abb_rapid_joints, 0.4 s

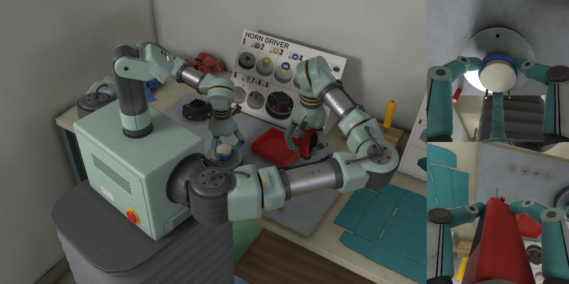R joints 90 38 -72 111 -133 136 123, 449 -171 1053, -1 0 -100, 17 99 0, 41, tips 0 -28 144, 26 13 145, -25 13 145. L joints 83 35 -97 118 -131 100 2, 419 131 878, 0 0 -100, 64 -77 0, 54, tips 0 35 146, 30 -17 146, -30 -17 146. Torso joints 372. Base. Camera -456 -784 1986, 51 57 -64, 71 -70 -5
T_ROB_R: MoveAbsJ [90.4,38.0,-72.1,111.3,-133.5,135.8,123.5], vmax, fine, tool0;
T_ROB_R: g_MoveTo 41.1;
T_ROB_R: Set_thumb [0.0,-28.0,144.3];
T_ROB_R: Set_index [25.9,13.1,144.7];
T_ROB_R: Set_middle [-25.4,13.2,144.8];
T_ROB_L: MoveAbsJ [83.0,35.0,-96.6,117.7,-131.4,100.3,2.3], vmax, fine, tool0;
T_ROB_L: g_MoveTo 54.0;
T_ROB_L: Set_thumb [0.0,35.1,146.2];
T_ROB_L: Set_index [30.4,-17.2,146.3];
T_ROB_L: Set_middle [-30.3,-17.2,146.4];
Set_torso [372.2];
Set_base [0.0,0.0,0.0];

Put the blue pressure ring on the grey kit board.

T_ROB_R: MoveAbsJ [90.5,38.0,-72.0,111.3,-133.4,135.9,123.4], vmax, fine, tool0;
T_ROB_R: g_MoveTo 26.1;
T_ROB_R: Set_thumb [0.0,-3.9,133.1];
T_ROB_R: Set_index [-7.5,-5.0,123.8];
T_ROB_R: Set_middle [8.3,-4.2,123.8];
T_ROB_L: MoveAbsJ [84.7,35.2,-95.8,118.4,-130.0,101.6,1.9], vmax, fine, tool0;
T_ROB_L: g_MoveTo 37.9;
T_ROB_L: Set_thumb [0.0,25.8,143.4];
T_ROB_L: Set_index [17.9,-10.6,142.0];
T_ROB_L: Set_middle [-17.8,-9.9,141.7];
